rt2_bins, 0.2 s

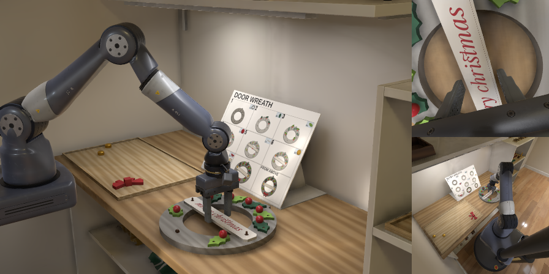R 459 -356 833, -1 0 -100, -100 -2 1, 54. Base. Camera -245 -1414 1460, 51 80 -30, 84 -54 -3

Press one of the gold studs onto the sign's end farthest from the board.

0 128 128 140 128 128 128 130 128 128 128
